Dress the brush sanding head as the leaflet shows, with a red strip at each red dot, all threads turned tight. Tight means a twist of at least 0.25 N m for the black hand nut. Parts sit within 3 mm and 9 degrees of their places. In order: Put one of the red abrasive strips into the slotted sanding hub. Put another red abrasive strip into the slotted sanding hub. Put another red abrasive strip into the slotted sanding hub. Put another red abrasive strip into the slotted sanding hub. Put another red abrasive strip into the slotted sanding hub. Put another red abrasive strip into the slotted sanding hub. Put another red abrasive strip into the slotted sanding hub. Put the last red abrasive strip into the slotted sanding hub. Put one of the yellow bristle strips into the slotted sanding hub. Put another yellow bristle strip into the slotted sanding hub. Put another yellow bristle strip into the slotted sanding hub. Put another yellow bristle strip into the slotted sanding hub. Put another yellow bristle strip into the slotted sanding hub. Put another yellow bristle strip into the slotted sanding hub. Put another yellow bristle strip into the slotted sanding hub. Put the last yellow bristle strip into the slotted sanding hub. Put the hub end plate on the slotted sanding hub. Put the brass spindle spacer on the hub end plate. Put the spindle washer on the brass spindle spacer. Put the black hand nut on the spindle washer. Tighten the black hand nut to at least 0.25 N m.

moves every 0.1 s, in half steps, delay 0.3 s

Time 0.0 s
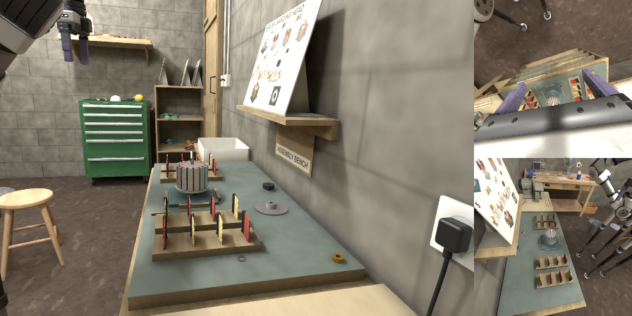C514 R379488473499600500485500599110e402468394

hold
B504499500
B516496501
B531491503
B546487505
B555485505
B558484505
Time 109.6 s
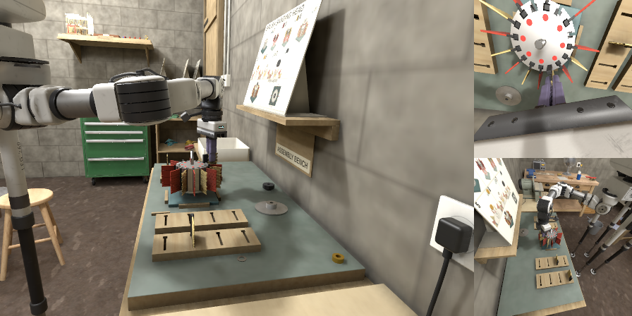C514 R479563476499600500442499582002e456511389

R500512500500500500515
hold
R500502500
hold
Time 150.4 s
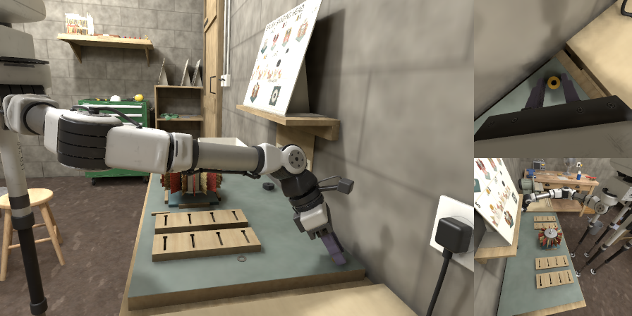C514 R557587385553584487475500403023e441525364

R497490503
R489476509
R468462521
R444450536
R424438551
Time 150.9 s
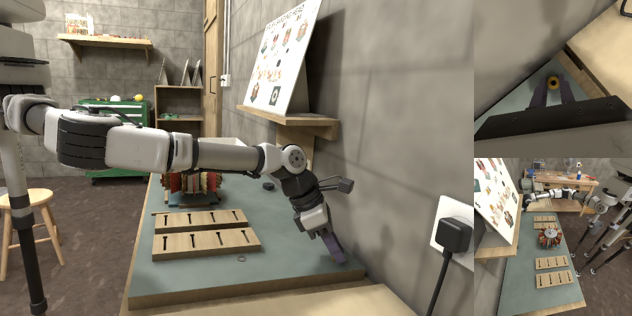C514 R557586385553584487475500403023e441524363

R415428560
R411424563
R411422565
R412422568
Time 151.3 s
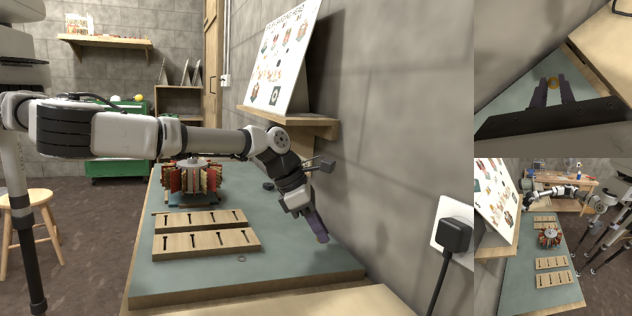C514 R545575393553583486475500403023e434516356

R413422570
R417420571
R419420572501500503500
R420420575
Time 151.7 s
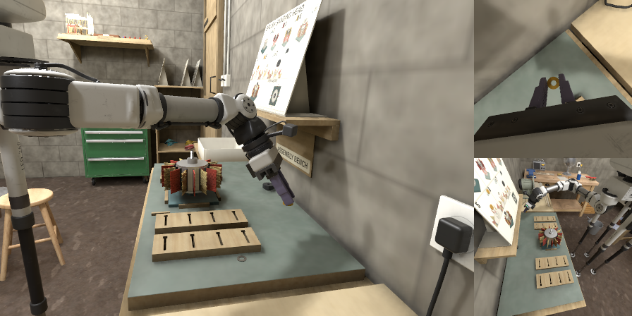C514 R528560406553584486475500403023e429506353

R419424578
R420428583
R418434587
R417444590
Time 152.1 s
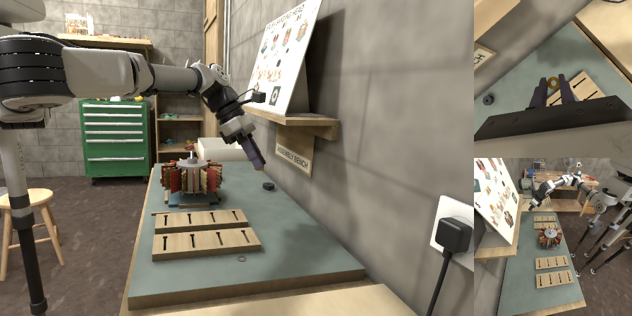C514 R512544421553584487475500403023e429496355

R413458595
R409476596
R406494597501500503500
R406518593
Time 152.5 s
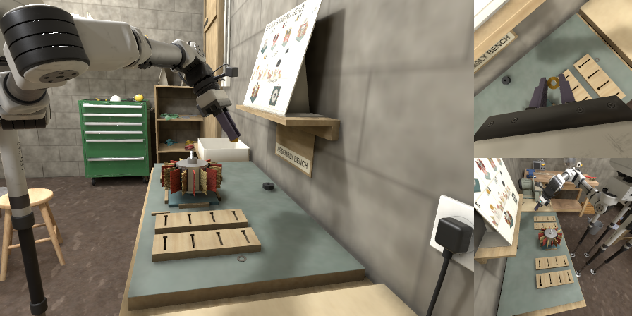C514 R495531438553584486476500403023e433486363

R410540586
R425558568
R444566549
R468556527
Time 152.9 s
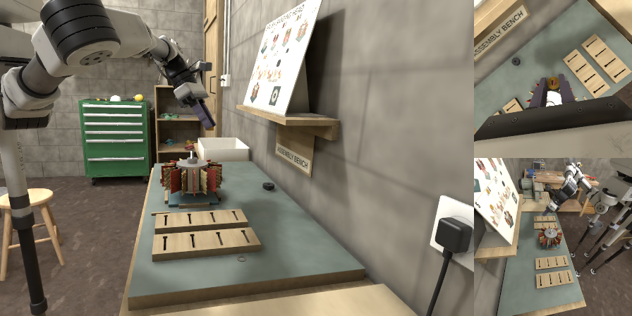C514 R477532457552584486475500403023e441481376

R485540512
R495522503
R497512501
R500506500
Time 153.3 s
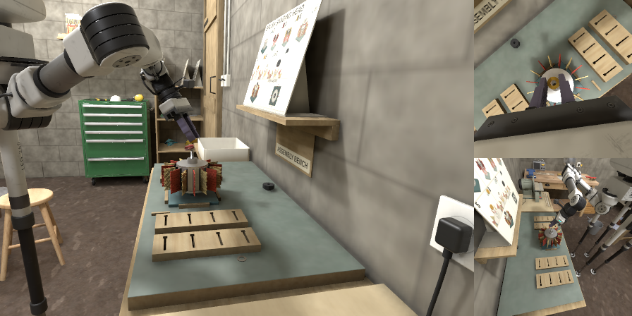C514 R467543466552584486475499403023e447483385

hold
hold
hold
R501502498
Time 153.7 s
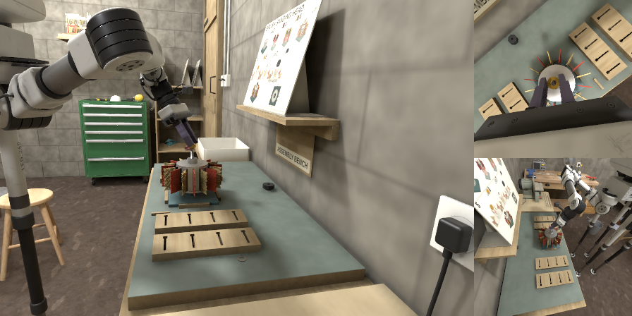C514 R467546466552584486475500403023e447484385

R501506498
R501508498
R500508500
R500508500
R500510500
